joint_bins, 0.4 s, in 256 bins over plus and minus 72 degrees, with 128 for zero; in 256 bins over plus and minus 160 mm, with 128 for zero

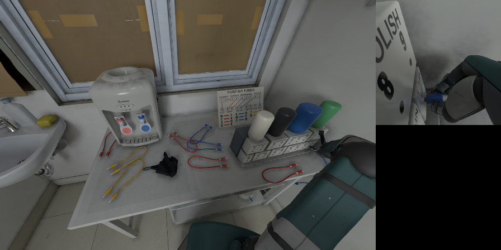R joints 41 43 86 3 64, 635 -451 787, 67 14 -73, 4 -99 -15, 0, tips 8 42 122, 19 57 127, 4 52 124. Torso joints 437. Base. Camera 22 188 1397, 73 15 -66, 20 -98 0

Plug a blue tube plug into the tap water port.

128 128 128 128 128 14 121 111 133 127 148 135 128 137 130 128 128 128 128
